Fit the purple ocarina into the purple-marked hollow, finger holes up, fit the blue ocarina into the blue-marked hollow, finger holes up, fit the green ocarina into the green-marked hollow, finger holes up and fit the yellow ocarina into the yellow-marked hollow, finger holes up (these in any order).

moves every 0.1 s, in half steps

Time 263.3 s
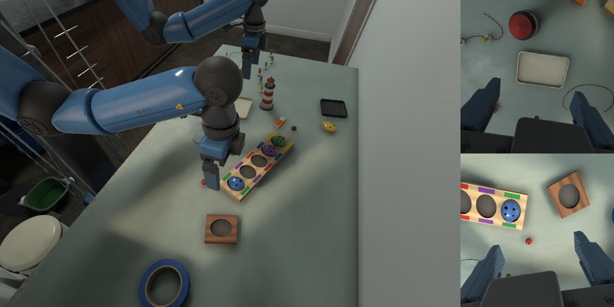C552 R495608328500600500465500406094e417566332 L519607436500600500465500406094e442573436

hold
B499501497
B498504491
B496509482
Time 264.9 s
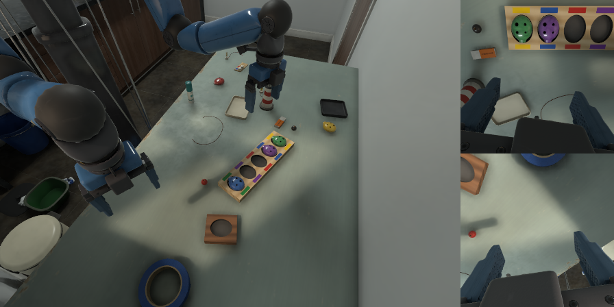C552 R448608310500600500421500439094e384566355 L525607389500600500421500439094e461573430

B485537423
B485536425
R500500500 B486535428
B487533433
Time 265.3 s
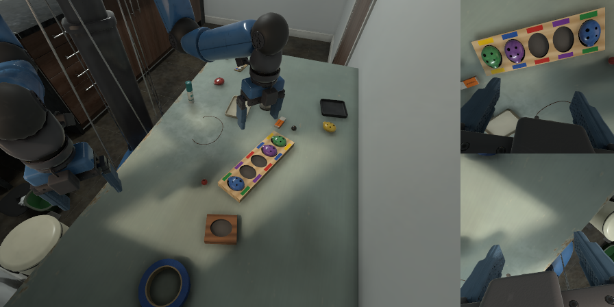C552 R424607311500600500408500462094e375566370 L519607367500600500408500462094e467573424

B487530439
B488526445
B490523452
B492519459
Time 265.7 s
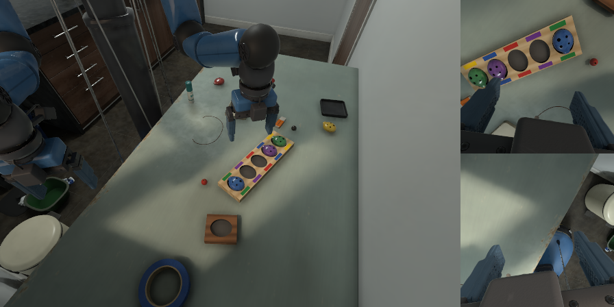C552 R410607315500600500403500477094e371566381 L513607355500600500403500477094e471573419

B493515468
B495511477
B497507486
hold
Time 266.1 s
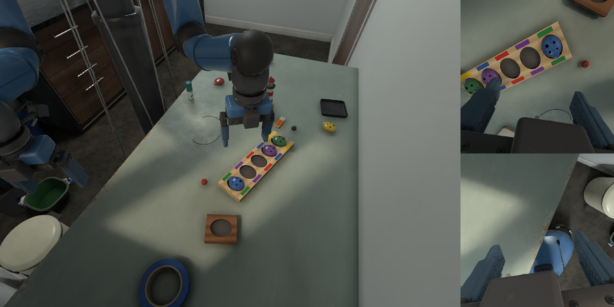C552 R405607317500600500401500483094e370566387 L510607351500600500401500483094e472573417

hold
hold
hold
hold
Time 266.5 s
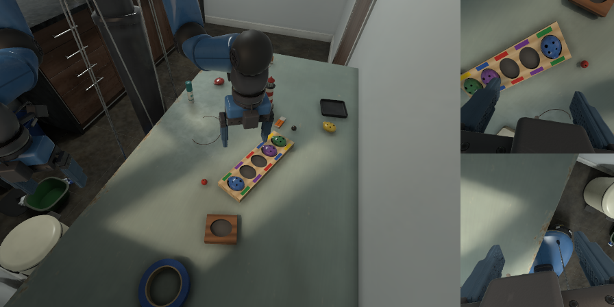C552 R404608317500600500401500483094e370566387 L509607350500600500401500483094e472573417

hold
L512502511500510500475
L523502523500522500500
L532502532500530500500
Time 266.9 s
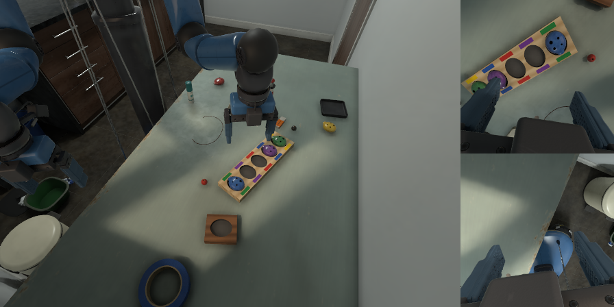C552 R405608317500600500401500483094e370566387 L513608354500600500400500494088e473574418

L537502535500532500500
L538504536500534500500
L538504536500536500500
L538502536500534500500
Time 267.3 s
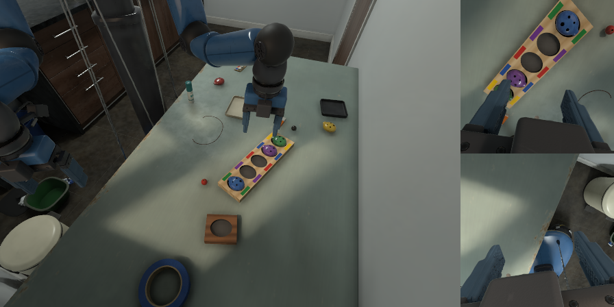C552 R405608317500600500401500483094e370566387 L521609361500600500402500518069e475574422

L538500536501534498500
L537504535501534498500
L537512535500534500500
L533522533500536500500
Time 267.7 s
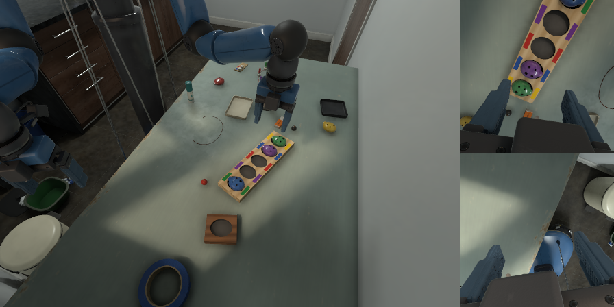C552 R404608317500600500401500483094e370566387 L529610368500600500410500543069e477575425

L529528528500534500500
L521532519500530500500
L510530510501524498500
L502518504499514497500
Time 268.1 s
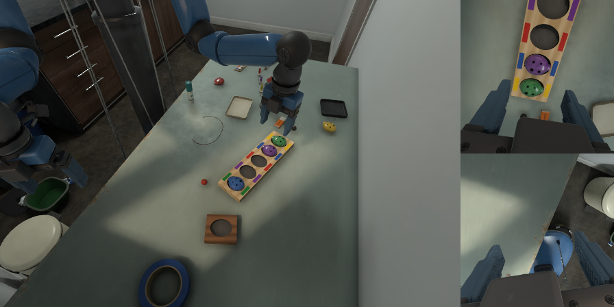C552 R405608317500600500401500483094e370566387 L534617373500600500423500564069e478575427

L500506500
L500500500500500500500
hold
R500500500
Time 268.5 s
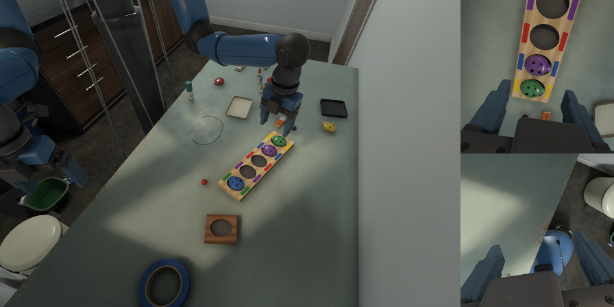C552 R404608317500600500401500483094e370566387 L534618373500600500424500564069e478575427

R500508500e500510500 L500508500e500510500
R500524500e500526500 L500524500e500526500
R500540500e500538500 L500540500e500538500
R500550500e499542502 L500548500e499542502
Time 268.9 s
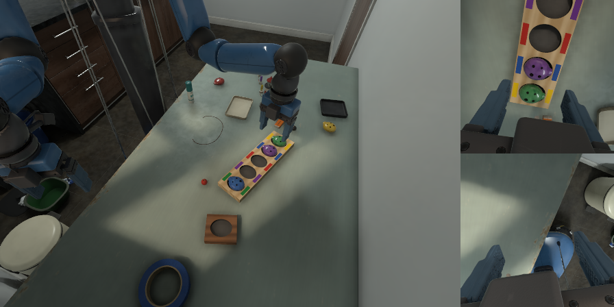C552 R404613317500600500401500483094e370571387 L534623373500600500423500564069e478580427

R500548500e499542502 L500548500e499542502
R500544500e499542502 L499544502e499542502
R500540500e500542500 L499542502e500542500
R499536502e500542500 L500536500e500540500
